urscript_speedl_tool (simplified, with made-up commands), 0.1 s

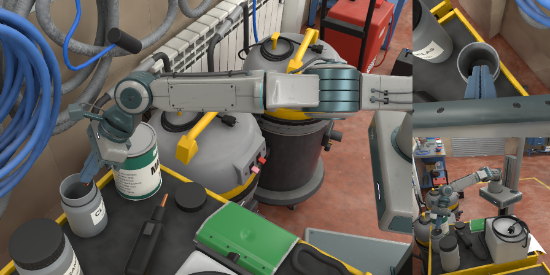R -250 678 564, -54 81 -23, -39 0 92, 1. Camera 1760, 0 71 71, 100 0 0

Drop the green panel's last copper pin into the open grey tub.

speedl(in_tool([0.005, -0.005, 0.004, 0.00, 0.00, 0.00]), a=5)
rq_move(255)
